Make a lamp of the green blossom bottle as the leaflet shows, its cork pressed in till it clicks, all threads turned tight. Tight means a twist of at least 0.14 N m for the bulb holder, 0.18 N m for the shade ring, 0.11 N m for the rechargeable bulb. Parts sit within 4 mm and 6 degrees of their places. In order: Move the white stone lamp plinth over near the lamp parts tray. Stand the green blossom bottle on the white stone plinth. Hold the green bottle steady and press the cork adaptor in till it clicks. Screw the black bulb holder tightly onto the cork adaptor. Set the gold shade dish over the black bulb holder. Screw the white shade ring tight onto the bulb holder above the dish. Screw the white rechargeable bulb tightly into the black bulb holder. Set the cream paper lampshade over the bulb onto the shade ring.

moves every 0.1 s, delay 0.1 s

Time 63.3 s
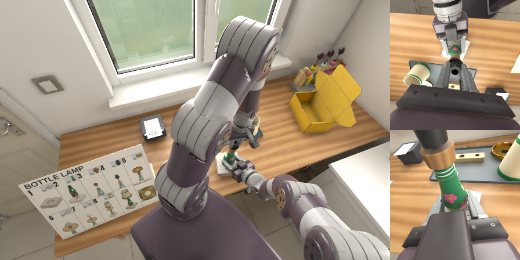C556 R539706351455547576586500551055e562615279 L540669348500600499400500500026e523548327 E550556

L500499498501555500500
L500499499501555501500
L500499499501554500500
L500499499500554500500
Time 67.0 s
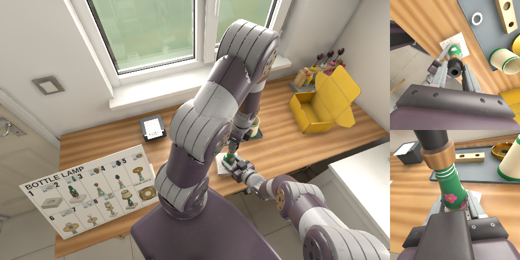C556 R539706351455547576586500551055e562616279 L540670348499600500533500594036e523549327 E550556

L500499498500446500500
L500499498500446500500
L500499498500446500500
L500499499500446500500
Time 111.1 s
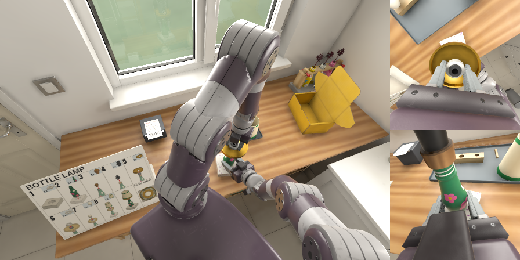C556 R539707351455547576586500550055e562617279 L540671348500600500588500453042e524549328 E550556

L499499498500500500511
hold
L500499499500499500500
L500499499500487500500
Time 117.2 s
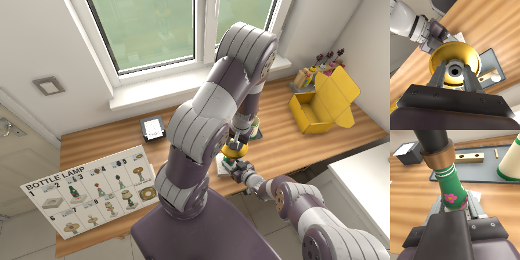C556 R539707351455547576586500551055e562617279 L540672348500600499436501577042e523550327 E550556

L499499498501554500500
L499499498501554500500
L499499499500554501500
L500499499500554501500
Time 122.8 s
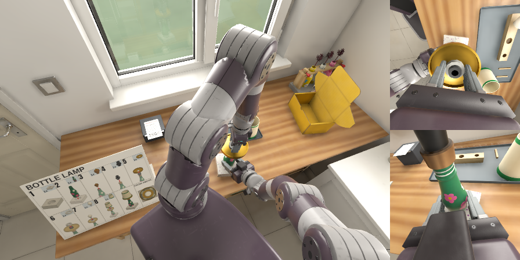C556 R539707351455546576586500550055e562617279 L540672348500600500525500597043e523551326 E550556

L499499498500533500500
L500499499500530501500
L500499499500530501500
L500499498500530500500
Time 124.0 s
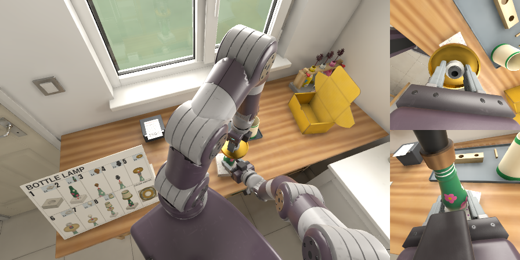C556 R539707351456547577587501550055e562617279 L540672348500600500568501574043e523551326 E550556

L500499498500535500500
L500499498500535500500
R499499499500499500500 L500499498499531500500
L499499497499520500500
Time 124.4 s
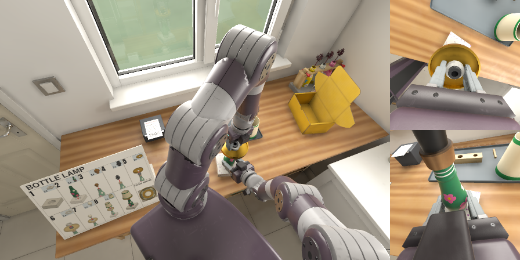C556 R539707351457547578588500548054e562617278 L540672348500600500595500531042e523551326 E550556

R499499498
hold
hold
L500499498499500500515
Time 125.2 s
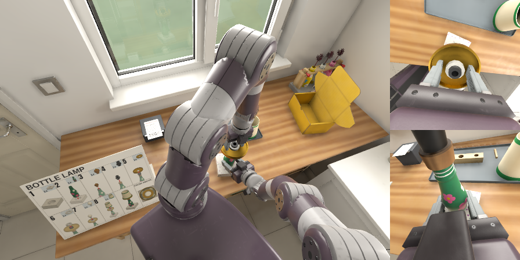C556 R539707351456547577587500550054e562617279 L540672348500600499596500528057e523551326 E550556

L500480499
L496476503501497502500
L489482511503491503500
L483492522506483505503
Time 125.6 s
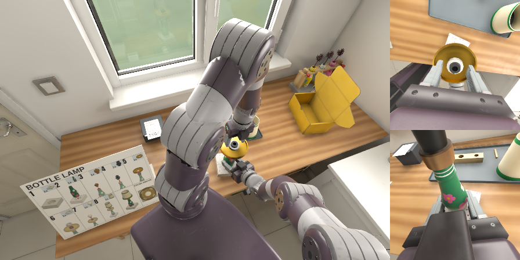C556 R539707351456546577587500550054e562617279 L538664351498600501594501533057e519546323 E550556

L476501532512477508500
L472508539517473507504
L473511541521471501500
L474514540522471496500
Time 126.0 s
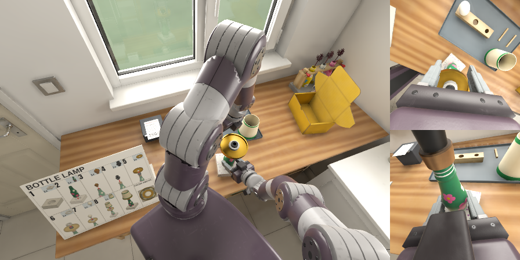C556 R539707350456547576587501550054e562617278 L527667367487597520574496567062e516550326 E550556

L474517538520471492500
L473521536512471492500
L473525534502470495500
L474529532493470496500
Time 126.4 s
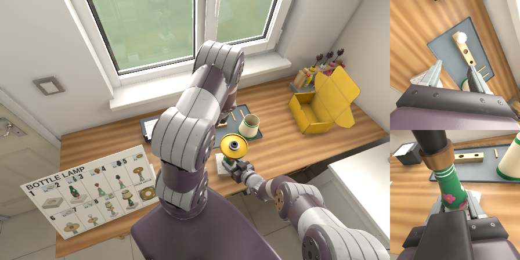C556 R539707351456547577587500550054e562617279 L514679386484595526532480593062e512562335 E550556

L476531529487471494500
L479531525485475491500
L482529523488480487500
L486524519493484487500
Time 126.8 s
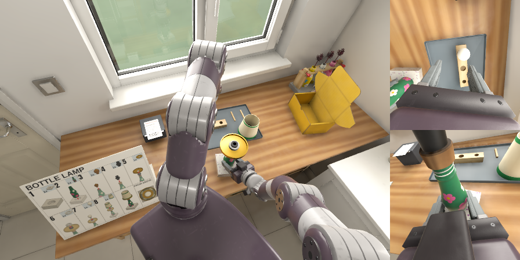C556 R539707350456547576587501550054e562617278 L506692396493600502496498600062e505575355 E550556

L490517514498489490500
L493511510500493494500
L495506507501496498500
L497503503
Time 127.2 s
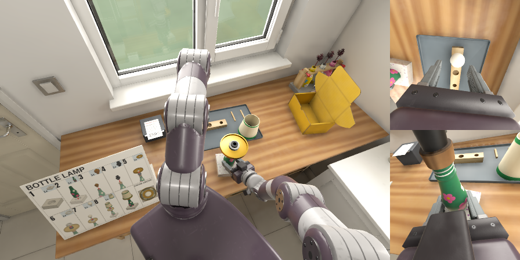C556 R539707350456547577587501550054e562617278 L503696401500600500486500599062e499583360 E550556

L499501501501499500500
hold
hold
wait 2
L501509499
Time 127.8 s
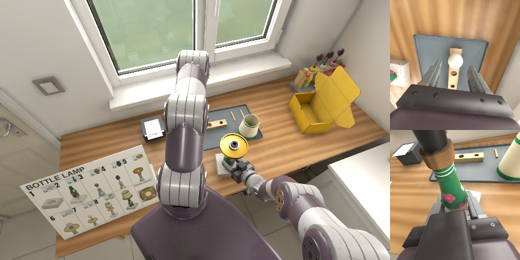C556 R539707350456547576587501550054e562617278 L503697402500600500485500599062e499583360 E550556

L502520500
L502526501
L501527500
L500522499
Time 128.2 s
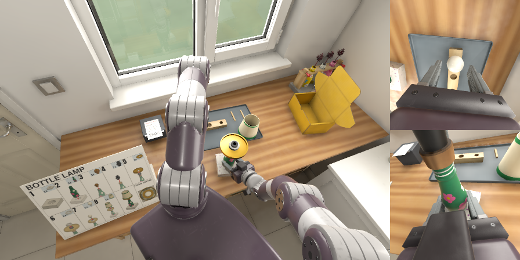C556 R539707350456547576587501550054e562617278 L504708402500600500485500599062e499593363 E550556

L500515498
L500507498
L500501498500500500500
hold
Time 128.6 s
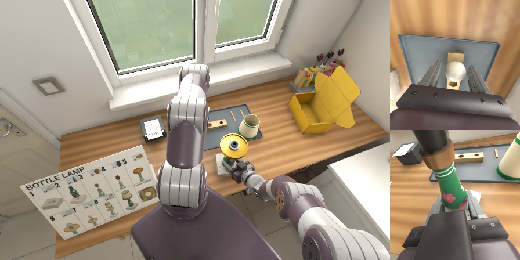C556 R539707350456547577587501550054e562617278 L504712402500600500485500599062e500597363 E550556

L500499499500500500477
hold
hold
hold
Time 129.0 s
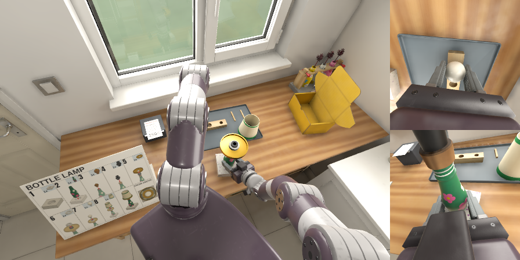C556 R539707350456547576587501550054e562617278 L504713402500600500485500599043e500597363 E550556

hold
L499498499500500500495
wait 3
L500486498
L501473498501497499500
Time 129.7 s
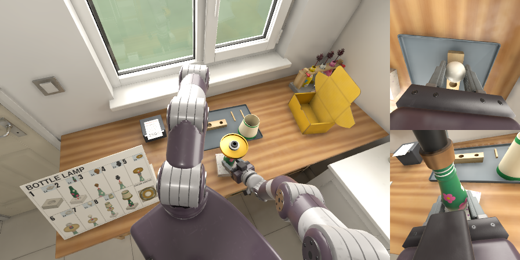C556 R539707350456547576587501550054e562617278 L503712402500600500485500599043e499595363 E550556

L503464495500485498500
L505461491499471497500
L509462488499464493500
L512465486499461488500
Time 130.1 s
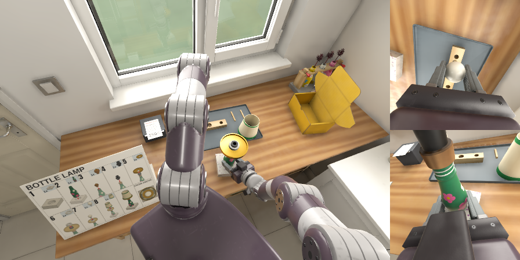C556 R539707350456546577587501550054e562617278 L505697400504600502457500590043e499580359 E550556

L514468485500460484500
L515470485501460482500
L514472485501459483500
L513473485500459484500
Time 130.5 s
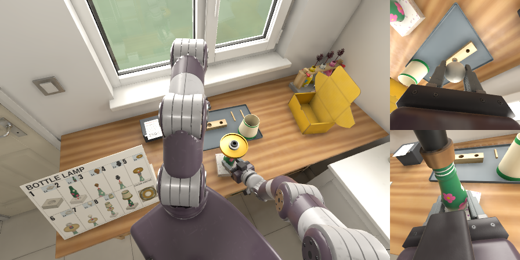C556 R539707351456546577587500550054e562617278 L511683394523597511414515549043e496567350 E550556

L513475483497458485500
L513476482495458486500
L514477482492459486500
L514478481489460486500
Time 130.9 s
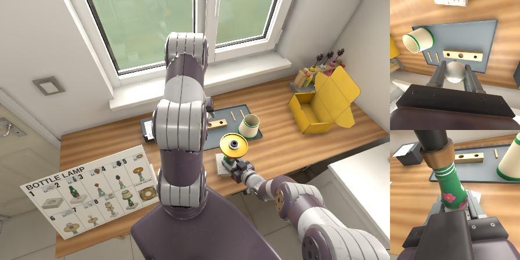C556 R539707351456546577587500550054e562617279 L518671387532591526409537481043e496558338 E550556

L513479479484461487500
L513480478480462489500
L514482477478463491500
L514483476476463493500
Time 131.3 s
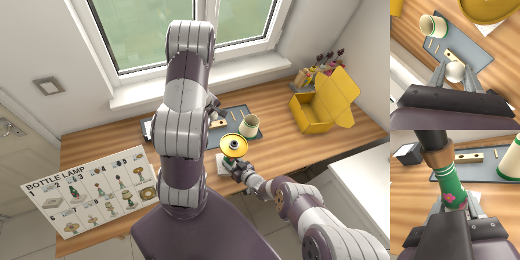C556 R539707351456546577587500550054e562617279 L523664379532592522439538431043e500548335 E550556

L514484474475464496500
L514485473476465499500
L513486473478466504500
L513487472481467508500
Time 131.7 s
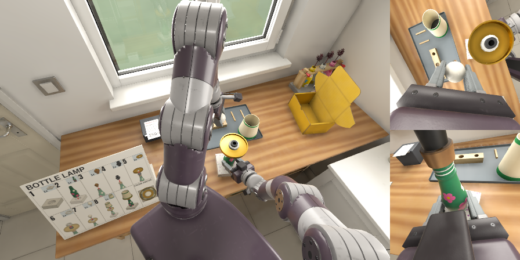C556 R539707351456546577587500550054e562617278 L529657368529596505488509401043e504541330 E550556

L514488471485466512500
L516488470490466515500
L516491470495470515500
L515495472499475512500
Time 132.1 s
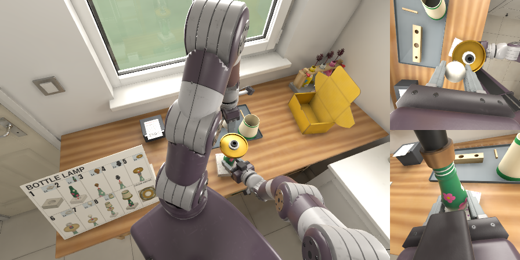C556 R539707351456546577587500550054e562617279 L535652356510599497538493408043e512538322 E550556

L512499478501482507500
L508503485501488503500
L504505491501492501500
L502506495501495501500
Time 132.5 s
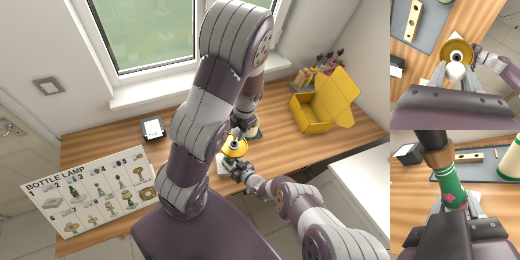C556 R539707351456546577587500550054e562617279 L540653348500600500561500421043e516537318 E550556

L501504497500497500500
hold
L500499498500499500500
hold
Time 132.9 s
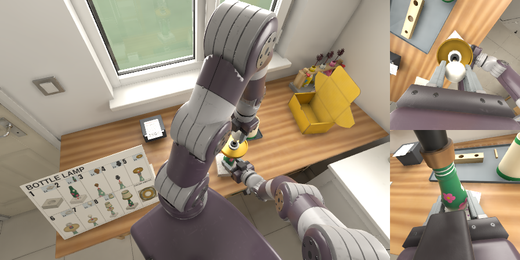C556 R539707351456546577587501550054e562617278 L540654348500600499563499422043e517538319 E550556

hold
L500500499
L500505499
L500510499
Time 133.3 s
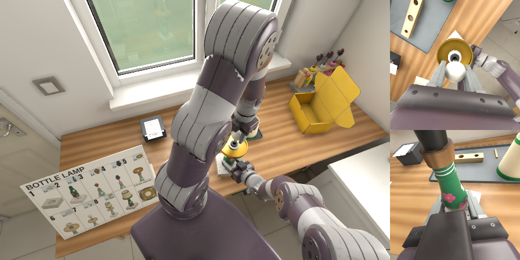C556 R539707351456546577587500550054e562617279 L540656348500600499563500423043e517539320 E550556

L499512499
L499510498
L500505498
hold
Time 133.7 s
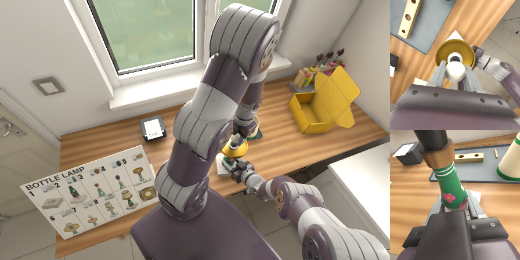C556 R539707351456546577587500550054e562617278 L540660348500600499563500423043e520541322 E550556

hold
L499501498
L499504498
L500505498
L500504499500503500500
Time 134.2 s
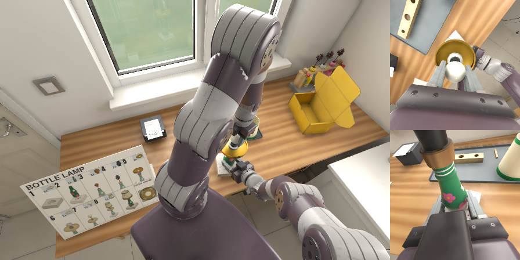C556 R539707351456546577587500550054e562617279 L540662348500600499563500423043e521542324 E550556

L500502499500515500500
L499501498501529500500
L499501498501542500500
L500501499500551500500
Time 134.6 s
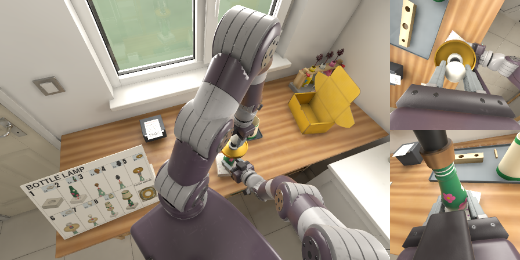C556 R539707351456546577587500550054e562617279 L540662348500600500537500407043e521542324 E550556

L500501499500554500500
L499501498501554500500
L499501498501554500500
L500501498500555500500
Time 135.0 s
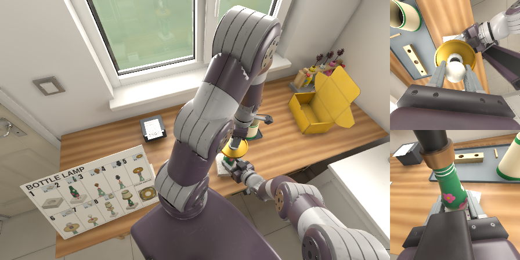C556 R539707351456546577587500550054e562617279 L540662348500600500449500414043e521542324 E550556

L500501499500555500500
L499501499500554500500
L499501498500554500500
L499501498500555501500
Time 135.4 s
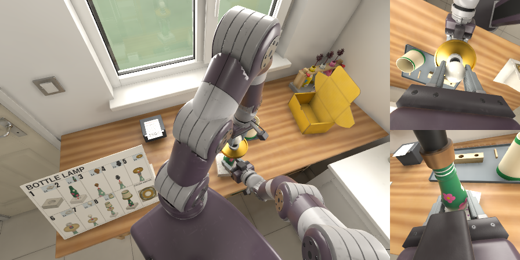C556 R539707351456547577587500550054e562617279 L540662348500600500402500479043e520542324 E550556

L500501498500555501500
L499501498500554500500
L499501498500554500500
L499501498501554501500
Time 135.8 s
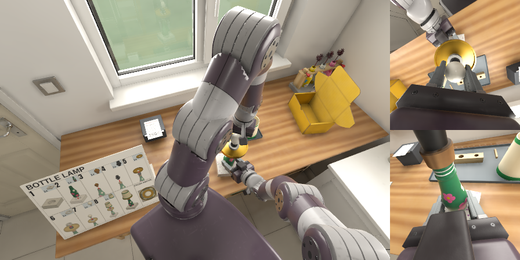C556 R539707351456546577587501550054e562617279 L540662348500600499413501549043e520543324 E550556

L499501498501555501500
L499501499500555500500
L499501499500554500500
L499501499501554501500
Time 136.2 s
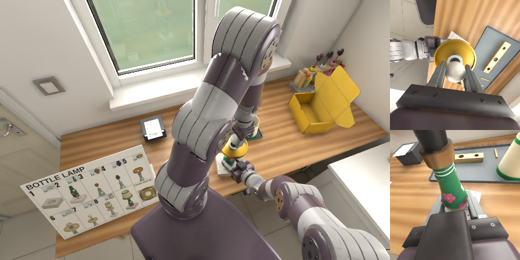C556 R539707351456547577587501550054e562617279 L540662348501600499476501597043e520543324 E550556

L499501498501555501500
L500501498500555500500
L500501499500554500500
L499501499501554500500
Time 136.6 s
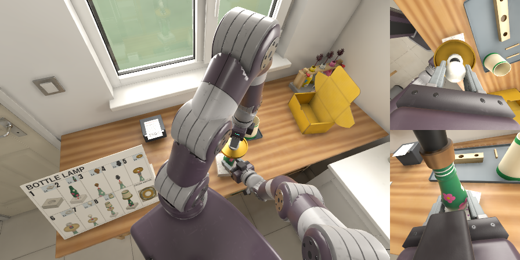C556 R539707351456546577587501550054e562617279 L540662348500600499555501583043e520543324 E550556

L499501498501555500500
L499501498500555500500
L500501498500554500500
L499501498500553500500
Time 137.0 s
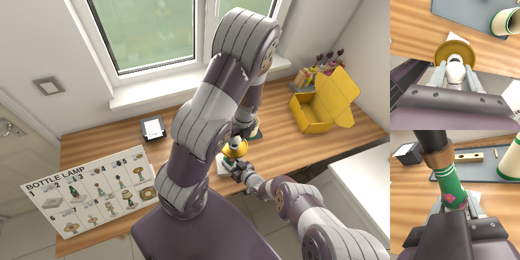C556 R539707351456547577587501550054e562617279 L540662348500600500599500516043e520543324 E550556

L499501498500547500500
L499501498500537500500
L499501499500521500500
hold
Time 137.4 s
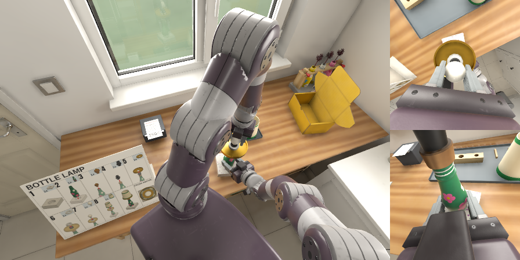C556 R539707351456547577587500550054e562617279 L540663348500600499589499455043e520543324 E550556

hold
L500501498
L500499499
hold
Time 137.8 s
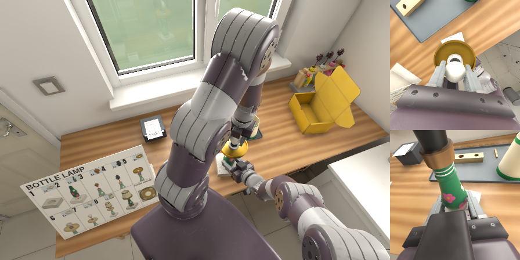C556 R539707351456547577587501550054e562617279 L540662348500600499588499453043e520543324 E550556

hold
hold
L500499498500500500511
hold
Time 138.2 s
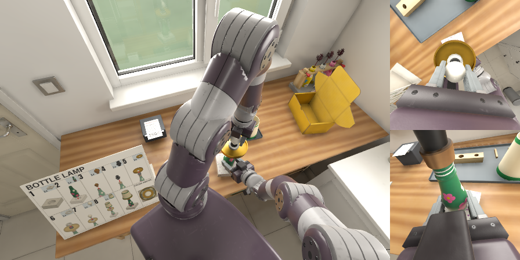C556 R539707351456547577587500550054e562617279 L540662348500600499588499453054e520543324 E550556

hold
hold
L499499498501499500500
L499500498501489500500
L500501498500474501500
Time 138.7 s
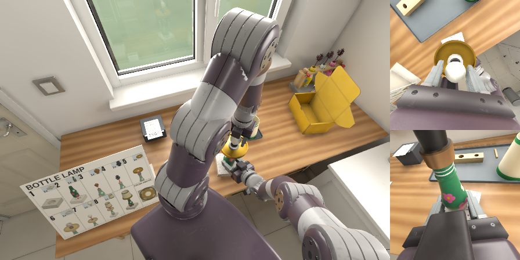C556 R539707351456546577587500550054e562617279 L540663348500600500591500460054e520543324 E550556

L500500498500460501500
L500499498500451500500
L500499498500447500500
L499498499500446500500
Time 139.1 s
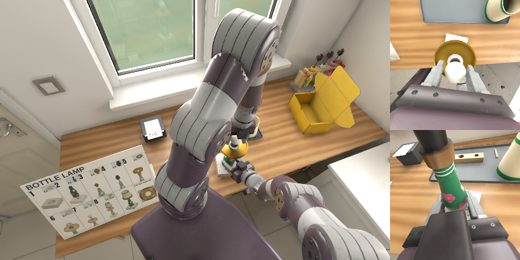C556 R539707351456546577587501550054e562617279 L540663348500600499596500528054e520543324 E550556

L500498499500446500500
L500499498500446500500
L500499498500446500500
L500498498500446500500
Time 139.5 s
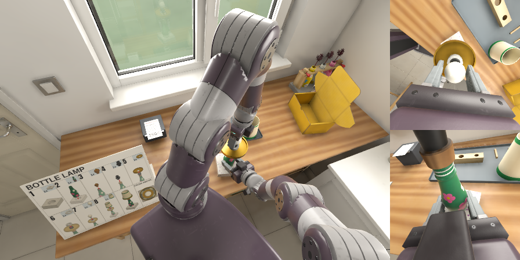C556 R539707351456546577587501550054e562617279 L540663348500600500535500594054e520543323 E550556

L500498498500446500500
L499499498500446500500
L499499499500446500500
L500499499500446500500
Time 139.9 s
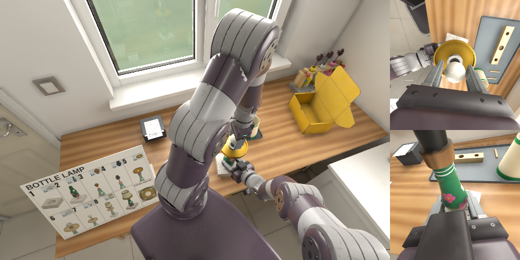C556 R539707351456546577587501550054e562617279 L540662348500600500454500589054e520543323 E550556

L500499498500446500500
L500499498500446500500
L500499499500446500500
L500499499500446500500
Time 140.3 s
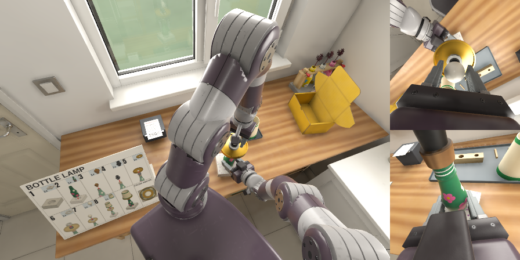C556 R539707351456546577587501550054e562617279 L540662348500600500407500536054e520543323 E550556

L500499498500445499500
L500499498500446499500
L500499498500446500500
L500499499500446500500
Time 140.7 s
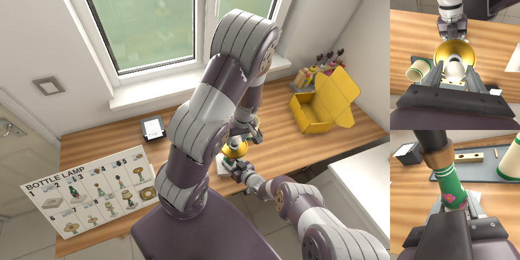C556 R539707351456546577587500550054e562617279 L540662348500600500411500455054e520543323 E550556

L500499499500446500500
L500499498500446500500
L500499498500446499500
L500499498500446499500
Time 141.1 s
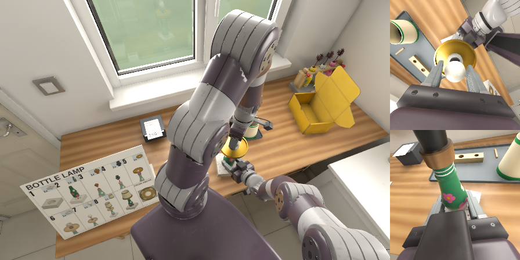C556 R539707351456546577587501550054e562617279 L540663348500600500473500404054e520543323 E550556

L500499498500446500500
L500499499500446501500
L500499499500452500500
L500499498500461500500
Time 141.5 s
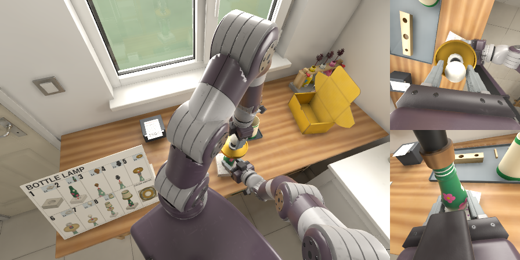C556 R539707351456546577587501550054e562617279 L540663348500600499556499417054e520543323 E550556

L499499498500476500500
L500499498501492500485
hold
hold
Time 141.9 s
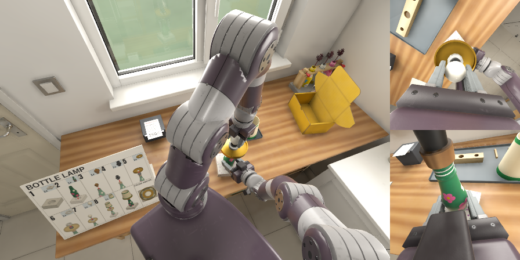C556 R539707351456546577587501550054e562617279 L540662348500600500567500425043e520543323 E550556

L500499499500500500500
hold
L500499499500500500495
hold
hold
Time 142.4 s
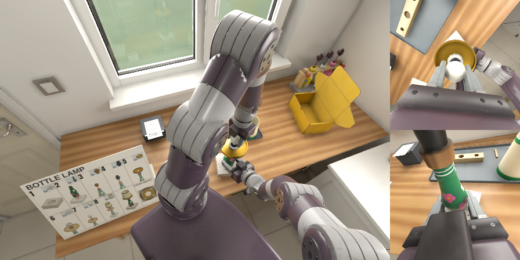C556 R539707351456547577587501550054e562617279 L540662348500600500567500425043e520543323 E550556

L499499498500514500500
L499499498500529500500
L500499498500540500500
L500499498500547500500
